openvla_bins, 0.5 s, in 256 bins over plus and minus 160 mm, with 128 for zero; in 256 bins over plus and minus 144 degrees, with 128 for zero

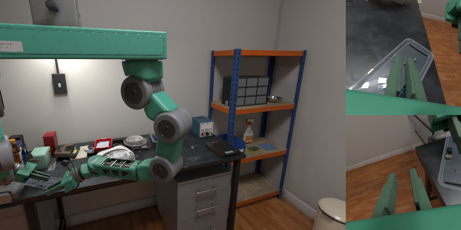R -565 346 888, -88 45 -13, -26 -26 93, 26. L -636 330 1022, 86 39 32, 23 27 -93, 10. Base. Camera 623, 0 -96 -27

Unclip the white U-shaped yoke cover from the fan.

128 128 128 128 128 128 63 128 138 130 128 128 127 25 128 128 128
